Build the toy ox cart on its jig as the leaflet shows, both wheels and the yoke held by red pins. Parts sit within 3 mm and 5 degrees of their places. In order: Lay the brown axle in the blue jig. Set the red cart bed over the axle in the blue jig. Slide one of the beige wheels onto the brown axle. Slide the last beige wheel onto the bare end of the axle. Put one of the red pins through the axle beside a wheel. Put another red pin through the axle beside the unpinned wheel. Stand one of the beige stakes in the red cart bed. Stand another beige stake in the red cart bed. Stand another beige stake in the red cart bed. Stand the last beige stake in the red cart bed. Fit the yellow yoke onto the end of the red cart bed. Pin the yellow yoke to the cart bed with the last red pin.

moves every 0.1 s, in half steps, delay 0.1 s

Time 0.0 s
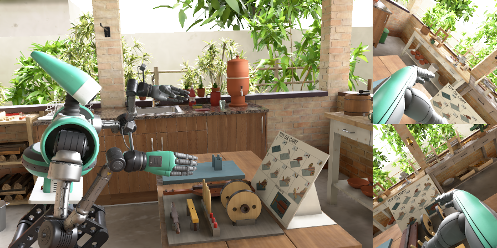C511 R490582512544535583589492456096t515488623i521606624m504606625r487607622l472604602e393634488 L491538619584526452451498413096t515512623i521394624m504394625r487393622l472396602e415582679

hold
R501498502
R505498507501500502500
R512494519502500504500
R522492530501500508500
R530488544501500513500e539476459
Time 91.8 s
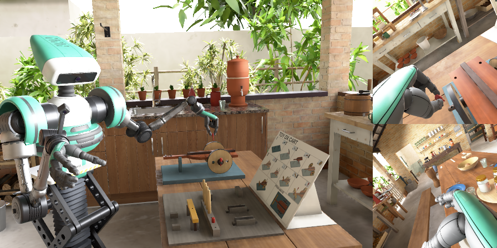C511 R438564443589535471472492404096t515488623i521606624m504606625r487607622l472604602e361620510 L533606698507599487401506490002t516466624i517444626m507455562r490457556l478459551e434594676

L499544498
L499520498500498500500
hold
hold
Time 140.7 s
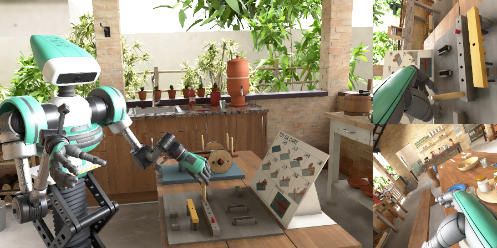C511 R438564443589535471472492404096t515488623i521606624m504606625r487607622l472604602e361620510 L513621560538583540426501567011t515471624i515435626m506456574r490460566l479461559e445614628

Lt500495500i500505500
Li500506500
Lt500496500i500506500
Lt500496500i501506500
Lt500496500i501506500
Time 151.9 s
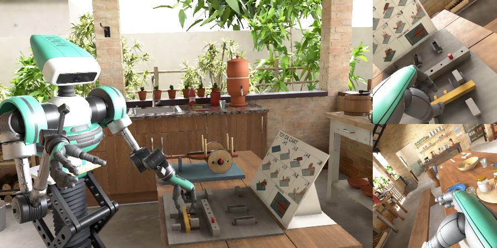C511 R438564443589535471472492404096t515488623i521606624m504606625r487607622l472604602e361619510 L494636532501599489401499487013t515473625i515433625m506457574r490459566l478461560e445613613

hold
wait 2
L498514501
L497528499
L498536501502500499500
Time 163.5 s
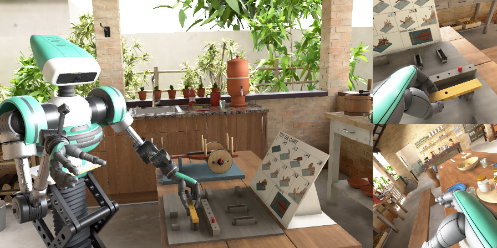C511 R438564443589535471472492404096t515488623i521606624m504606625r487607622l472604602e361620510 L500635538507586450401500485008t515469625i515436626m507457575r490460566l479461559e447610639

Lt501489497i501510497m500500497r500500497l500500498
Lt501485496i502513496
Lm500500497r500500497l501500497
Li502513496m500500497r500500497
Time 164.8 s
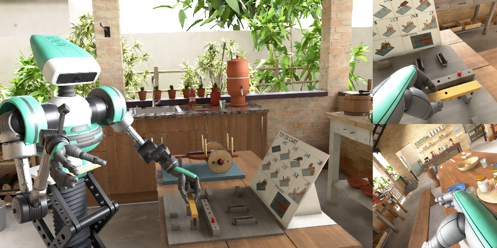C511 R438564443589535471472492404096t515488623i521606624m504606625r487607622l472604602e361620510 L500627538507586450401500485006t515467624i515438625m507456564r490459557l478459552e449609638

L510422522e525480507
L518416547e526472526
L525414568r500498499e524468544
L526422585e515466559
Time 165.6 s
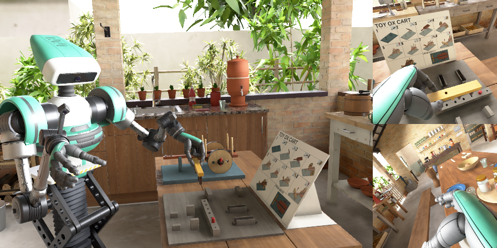C511 R438564443589535471472492404096t515488623i521606624m504606625r487607622l472604602e361619510 L507598566507586449401500486006t515467624i515438625m507456563r490457556l478458551e453597658

L512458613
L508464614
L504468616
L501476617
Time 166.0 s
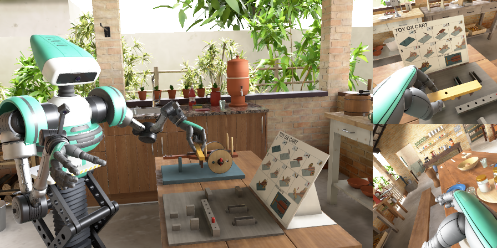C511 R438564443589535471472492404096t515488623i521606624m504606625r487607622l472604602e361619510 L509591588507586450401500486006t515467624i515438625m507456563r490457556l478458551e442593673

L497480619
L491486620
L484490620
L477498619500498500500
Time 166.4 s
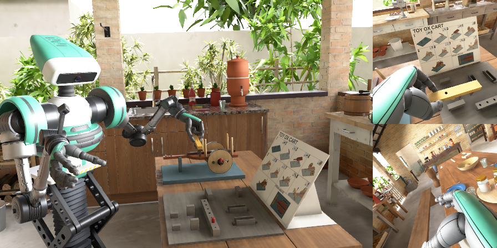C511 R438564443589535471472492404096t515488623i521606624m504606625r487607622l472604602e361619510 L507587612508586450401501486006t515467624i515438625m507456563r490457556l478458551e426599675

L473504619
L465510615
L460516613500500500500
L452522610
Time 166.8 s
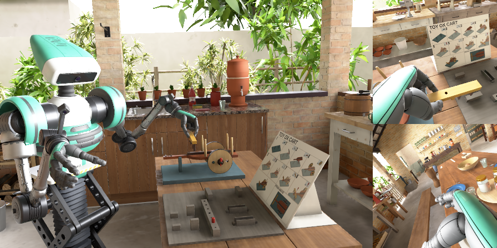C511 R438564443589535471472492404096t515488623i521606624m504606625r487607622l472604602e361619510 L500588635508586450401501485006t515467624i515438625m507456563r490457556l478458551e411605672

L448530606
L441536600
L436544593
L430552585
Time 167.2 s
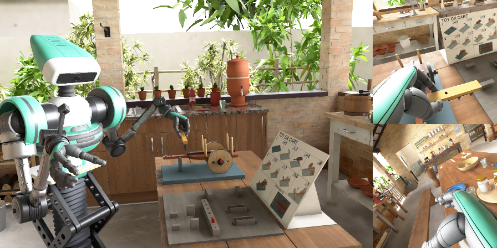C511 R438564443589535471472492404096t515488623i521606624m504606625r487607622l472604602e361619510 L488595655509586450401501485006t515467624i515438625m507456563r490457556l478458551e396609666

L429558577
L429564563502500499500
L436568549
L452564530
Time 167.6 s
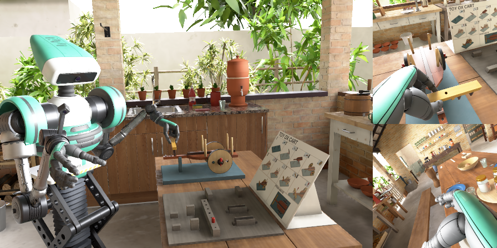C511 R438564443589535471472492404096t515488623i521606624m504606625r487607622l472604602e361619510 L474607668509586450401502485006t515467624i515438625m507456563r490457556l478458551e383611656

L472556516
L489534505
L496514502
hold
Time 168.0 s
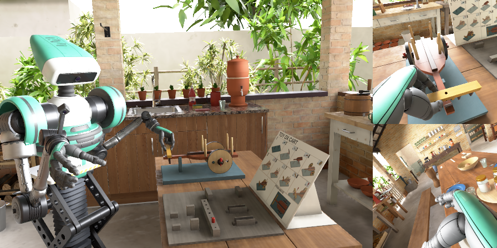C511 R438564443589535471472492404096t515488623i521606624m504606625r487607622l472604602e361619510 L471615670509586451401502486006t515467624i515438625m507456563r490457556l478458551e379611652

hold
hold
L500500500498500501500
L500504500496498502500
L498506501494498501500
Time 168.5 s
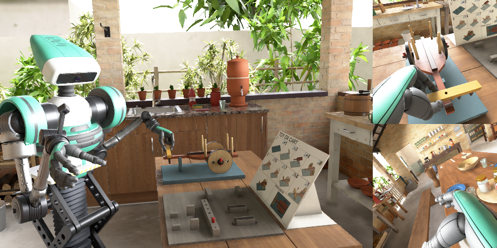C511 R438564443589535471472492404096t515488623i521606624m504606625r487607622l472604602e361619510 L470615670508586450401501485006t515467624i515438625m507456563r490457556l478458551e379611652

L498508501494498501500
L498510501496500500500
L500514500
L500518500498500501500
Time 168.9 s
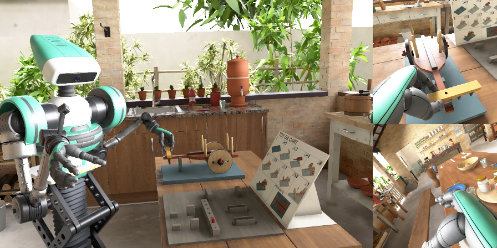C511 R438564443589535471472492404096t515488623i521606624m504606625r487607622l472604602e361619510 L470617670509584447401500485006t515467624i515438625m507456563r490457556l478458551e378612651

L500518500
L500512500
hold
hold
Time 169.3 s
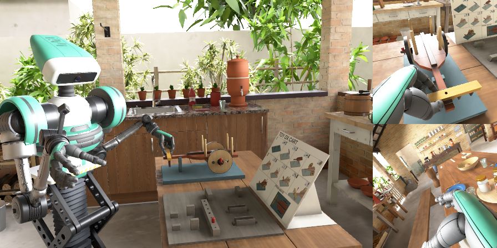C511 R438564443589535471472492404096t515488623i521606624m504606625r487607622l472604602e361619510 L470620670508584447401500484006t515467624i515438625m507456563r490457556l478458551e378612650

hold
Lt501494498i501507498
Lt499500500i500501500
Lt500501500i500499500
Lt500501500i500498500
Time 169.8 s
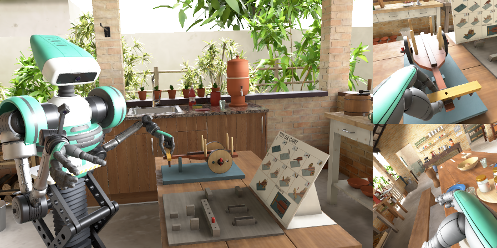C511 R438564443589535471472492404096t515488623i521606624m504606625r487607622l472604602e361619510 L470620670508584447401500484008t514469624i515437625m507456563r490457556l478458551e378612650

Lt500502500i500498500
Lt500503500i500497500
L500500500i500497500
Lt501503500i500498500m500501504r500501502l500500502
Lt501503500i500499500m500501507r500502506l501502505
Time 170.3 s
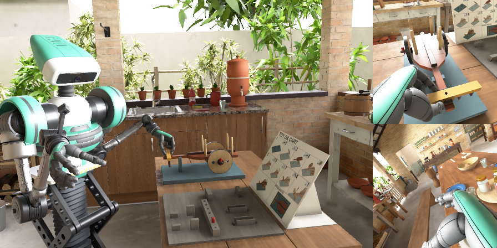C511 R438564443589535471472492404096t515488623i521606624m504606625r487607622l472604602e361619510 L470620670508584447401500484013t514472624i515433625m507456563r490457556l478458551e378612650

Lm499502507r500501505l500501503
L500490500m499500506r500501503l501502505
L500472500m499499505r500502503l500501504
L508460494t500499500i500501500r500501505l501501504
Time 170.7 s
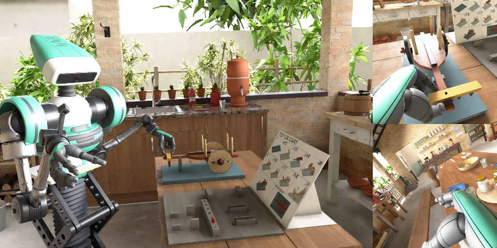C511 R438564443589535471472492404096t515488623i521606624m504606625r487607622l472604602e361619510 L470619670508584447401500484015t515474624i515432625m506457571r490459561l478460556e378612651

L521458482502502499500t500494499i500505499m500499501r500500503l500500502
L538468462503504497500t500498500i500502500m500500501r500499503
L556478439505506496500t500498500i500502500r500500501
L568486420508508494500t501494499i501506499m500500499r500500499l501500499
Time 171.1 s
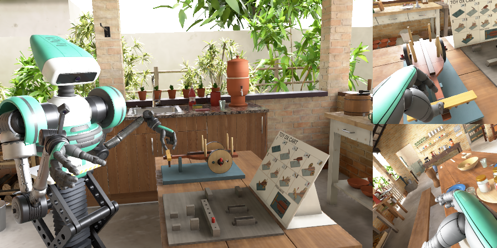C511 R438564443589535471472492404096t515488623i521606624m504606625r487607622l472604602e361619510 L475612665508585448401501486011t515471624i515435625m506456574r490460565l478461559e383612654

L571492408512512493500t500499500i500501500m500500501r500500501l501500500
L567496403518518490500t500495499i500506499m500500499r500500499l500500499
L564500400521520489500t499503501i499497501m500500501r500500501l500500501
L560502398522524486500e544500522
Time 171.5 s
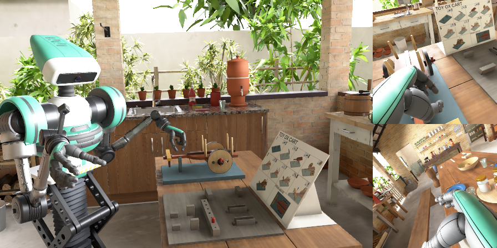C511 R438564443589535471472492404096t515488623i521606624m504606625r487607622l472604602e361619510 L489611647508589455400507496006t515468623i516438625m506457574r490460565l479461559e392614656

L557504395524526485500
L552504393526526484500
L549504392526526484500
L546504391526526484500
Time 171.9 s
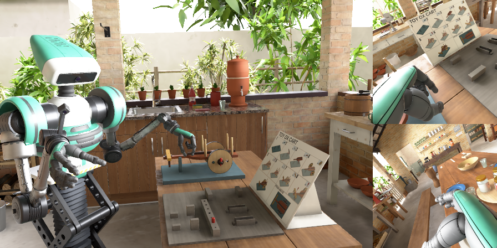C511 R438564443589535471472492404096t515488623i521606624m504606625r487607622l472604602e361620510 L501612627510595470402515515010t515471624i515435626m506456574r490460566l479461560e403613661

L544506390526526484500
L539506389526528484500
L536508386524528485500
L533508385524528485500
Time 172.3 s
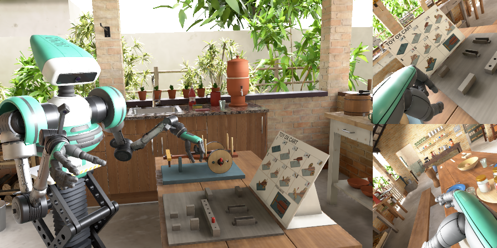C511 R438564443589535471472492404096t515488623i521606624m504606625r487607622l472604602e361620510 L509613605515598485409520537010t515471624i515435626m506456574r490460566l479461560e421612662

L529508385523526483500
L526508384525526483500
L523508383526528484500
L521510382526528484500
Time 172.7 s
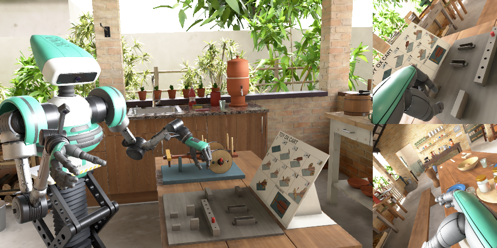C511 R438564443589535471472492404096t515488623i521606624m504606625r487607622l472604602e361620510 L516614583524597499419521556010t515471624i515435626m506456574r490460566l479461560e438610654

L516510382524528485500
L512512382524528485500
L509512380524528485500
L507514379523526483500
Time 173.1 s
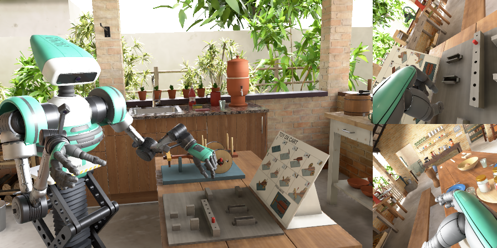C511 R438564443589535471472492404096t515488623i521606624m504606625r487607622l472604602e361620510 L519616560534593510433516573010t515471624i515435626m506456574r490460566l479461560e451608639

L502514379520526487500
L498518379519522488500
L494522381515518489500
L490528387512516493500
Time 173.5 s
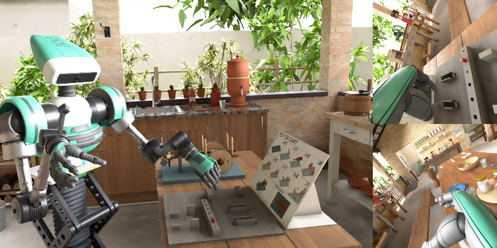C511 R438564443589535471472492404096t515488623i521606624m504606625r487607622l472604602e361620510 L520620537544588518447510584010t515471624i515435626m506456574r490460566l479461560e456606620

L487532394508512494500
L485538415505508496500
L488544442e496494460
L492538471500502500500
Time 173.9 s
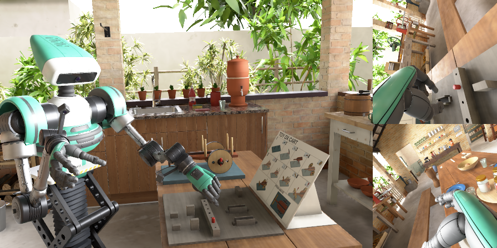C511 R438564443589535471472492404096t515488623i521606624m504606625r487607622l472604602e361620510 L519626518549585520453506588010t515471624i515435626m506456574r490460566l479461560e456604607

L497520488500502500500
hold
hold
hold
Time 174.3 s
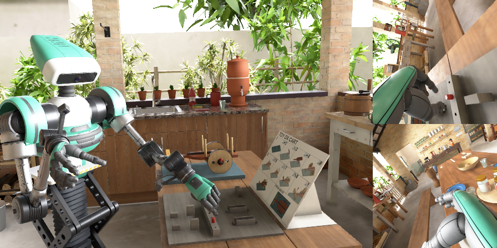C511 R438564443589535471472492404096t515488623i521606624m504606625r487607622l472604602e361620510 L518630515549585519454506588010t515471624i515435626m506456574r490460566l479461560e456604606

L499512503
L499526503
L499534503
L498530501
L498522501
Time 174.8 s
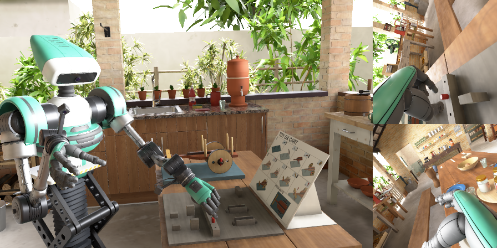C511 R438564443589535471472492404096t515488623i521606624m504606625r487607622l472604602e361620510 L518635516549585519454506588010t515471624i515435626m506456574r490460566l479461560e454605607

L498512501
hold
L500500500
Lt500497500i500503500
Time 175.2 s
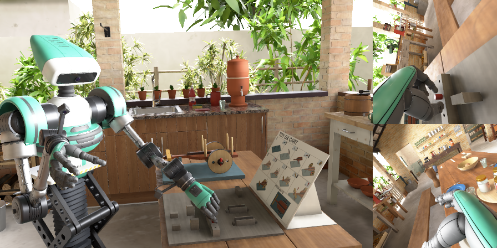C511 R438564443589535471472492404096t515488623i521606624m504606625r487607622l472604602e361620510 L518637516549585519454506588010t515471624i515435626m506456574r490460566l479461560e454605607

Lt500494500i500506500
hold
Lt500495500i500506500
Lt500496500i501506500
Lt500499500i500502500
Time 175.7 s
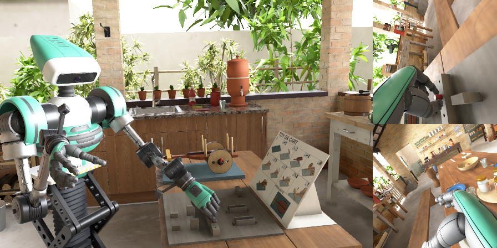C511 R438564443589535471472492404096t515488623i521606624m504606625r487607622l472604602e361620510 L518637516549585519454506588002t515465625i516441626m506456574r490460566l479461560e454605607

Lt501495498i501506497m500500499r500500499l500500499
Lt501491497i502510496m500500497r500500497l500500497
Li502509497l501500497
Lt501491497m500500497r500500497
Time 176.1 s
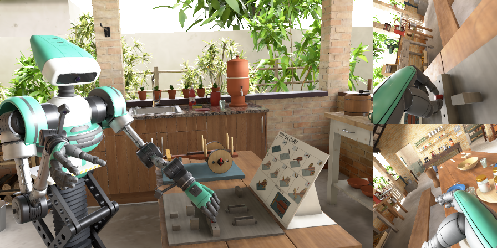C511 R438564443589535471472492404096t515488623i521606624m504606625r487607622l472604602e361620510 L518637516549585519454506588000t515465624i516442625m506456573r490460564l479461558e454605607

Li501509497m500500497r500500497l501499498
Lm500500497l500500498
Lm500500497r500500497l500500498
Lm500500497r500500497l500500498
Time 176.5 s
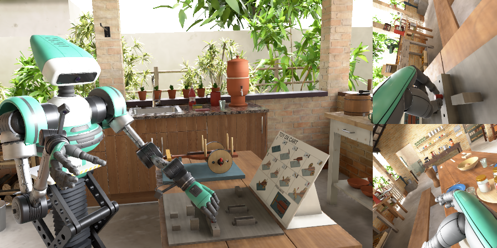C511 R438564443589535471472492404096t515488623i521606624m504606625r487607622l472604602e361620510 L518637516549585519454506588000t515464624i516442626m506456569r490460561l479460555e454605607

L500490500
L500474500m500500497r500499497l500499498
L500458500
L500452500
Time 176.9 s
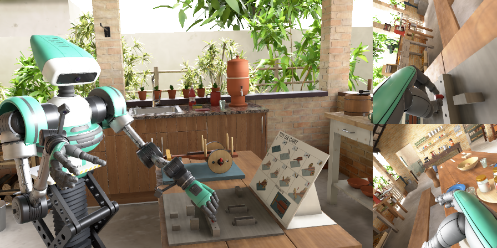C511 R438564443589535471472492404096t515488623i521606624m504606625r487607622l472604602e361620510 L518634516549585519454507588000t515464624i516443625m506456566r491459558l479460553e455604607

L500446509m500499497r499499499l500499498
L500436524
L498428546500502500500
L497426569500504500500r500498499
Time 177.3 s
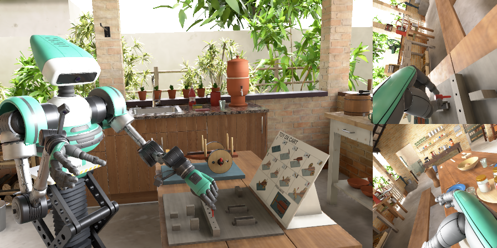C511 R438564443589535471472492404096t515488623i521606624m504606625r487607622l472604602e361620510 L518623518549585519454507588001t515464624i516443625m506455563r490458557l478458551e457603610

L496432587501508502500
L495438598501510502500
L495446605503510501500
L492452608502512499500
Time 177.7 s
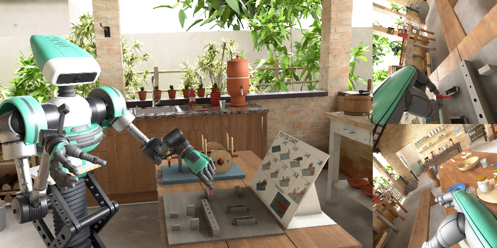C511 R438564443589535471472492404096t515488623i521606624m504606625r487607622l472604602e361620510 L517609536550585516459507591001t515464624i516443625m506455563r490457556l478458551e459603626

L490456609501514502500
L491460611501514502500
L490464613501514502500
L488468614501514502500
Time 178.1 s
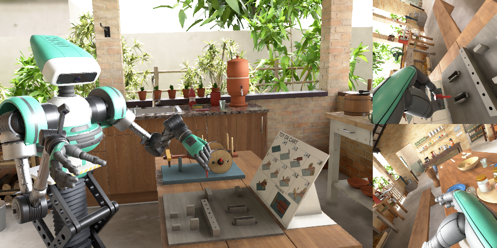C511 R438564443589535471472492404096t515488623i521606624m504606625r487607622l472604602e361620510 L515601557552585512468507594001t515464624i516443625m506455563r490457556l478458551e458599647

L484470614501514502500
L482474615501514502500
L479476614500514500500
L477478612500514500500e418496573
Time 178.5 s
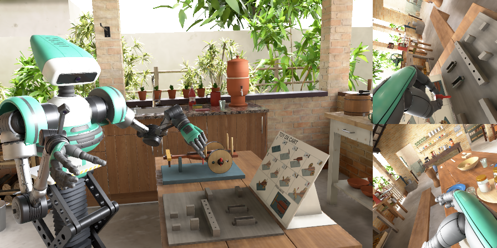C511 R438564443589535471472492404096t515488623i521606624m504606625r487607622l472604602e361620510 L511595579553585506478506597001t515464624i516443625m506455563r490457556l478458551e448592669

L474482611501512502500e410522543
L470488613501512502500e407534523
L469492614503512501500e410536513
L465496615503512501500
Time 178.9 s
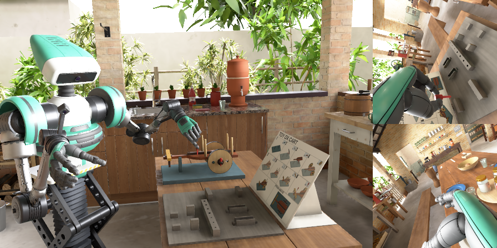C511 R438564443589535471472492404096t515488623i521606624m504606625r487607622l472604602e361620510 L505592601553585501487507599001t515464624i516443625m506455563r490457556l478458551e429598675

L462498613501510502500
L458502610501510502500
L454506609501510502500
L451510608501510502500
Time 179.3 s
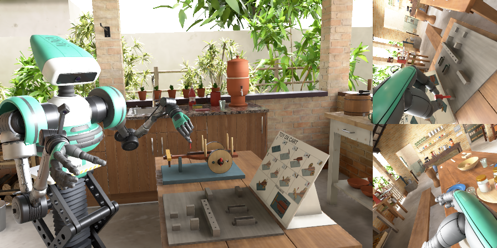C511 R438564443589535471472492404096t515488623i521606624m504606625r487607622l472604602e361620510 L497591623554584497495506600001t515464624i516443625m506455563r490457556l478458551e413604673

L448516606501508502500
L444520603501508502500
L441526600501506502500
L437530597501506502500e419488498
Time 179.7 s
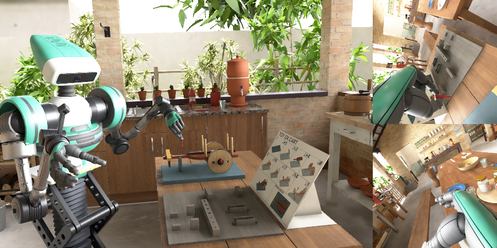C511 R438564443589535471472492404096t515488623i521606624m504606625r487607622l472604602e361620510 L486594643553584494502506600001t515464624i516443625m506455563r490457556l478458551e400607670

L439536590e414478502
L440540583501502502500e410468504
L450544565e430478493
L463544545e446482491
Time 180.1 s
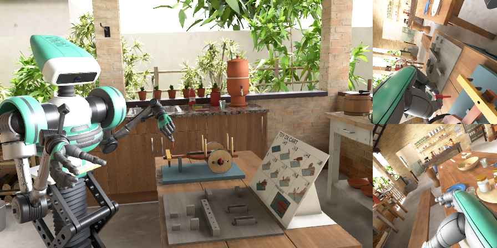C511 R438564443589535471472492404096t515488623i521606624m504606625r487607622l472604602e361620510 L474602660553585493504506600001t515464624i516443625m506455563r490457556l478458551e383602669

L478534525e465488494
Le482490499
L499504503
hold
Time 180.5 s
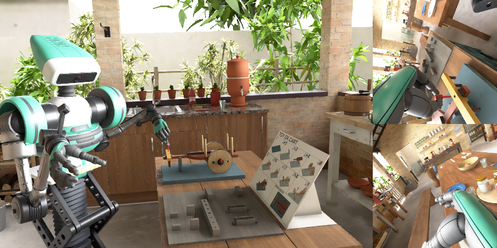C511 R438564443589535471472492404096t515488623i521606624m504606625r487607622l472604602e361619510 L470607664553585493504506600001t515464624i516443625m506455563r490457556l478458551e379600668

hold
L500506500502500499500
L500512500
L500516500
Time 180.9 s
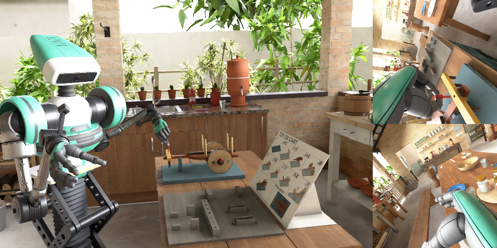C511 R438564443589535471472492404096t515488623i521606624m504606625r487607622l472604602e361619510 L470608664553585494504505600001t515464624i516443625m506455563r490457556l478458551e378601668

L497516499
L497520499
L500522500
L500522500
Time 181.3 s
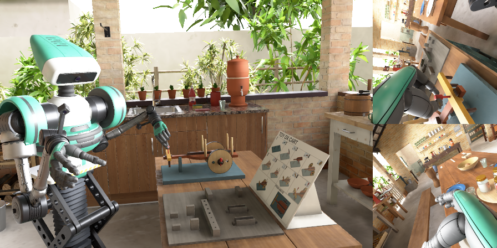C511 R438564443589535471472492404096t515488623i521606624m504606625r487607622l472604602e361619510 L470612664553585494504505600001t515464624i516443625m506455563r490457556l478458551e378601666

L500520500
L500518500
L500514500
L500508500
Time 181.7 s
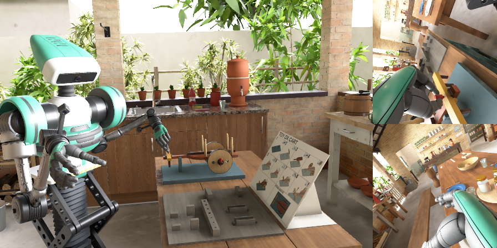C511 R438564443589535471472492404096t515488623i521606624m504606625r487607622l472604602e361619510 L470616664553585494504505600001t515464624i516443625m506455563r490457556l478458551e377602665

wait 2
Lt500496499i501505499
Lt501500500i500501500
Lt500501500i500499500
Lt500502500i500498500
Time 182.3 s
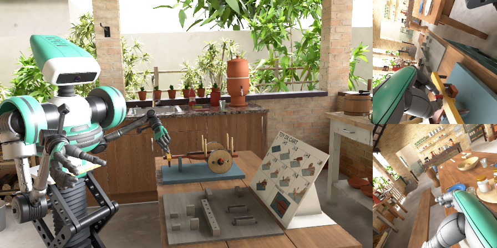C511 R438564443589535471472492404096t515488623i521606624m504606625r487607622l472604602e361619510 L470616664553585494504505600003t515466624i516442626m506455563r490457556l478458551e377602665

Lt500502500
Lt500503500i499497500
L500500500t500503500i499496500m500500501
hold
hold
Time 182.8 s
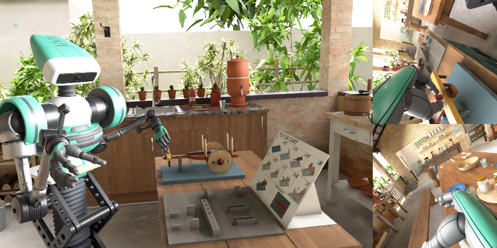C511 R438564443589535471472492404096t515488623i521606624m504606625r487607622l472604602e361619510 L470616664553585494504505600008t515469624i515438626m506455563r490457556l478458551e377602665

hold
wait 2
L500492500
L500476500t501501500
L500460496t500505500i500495499m500500502r500502504l500501503
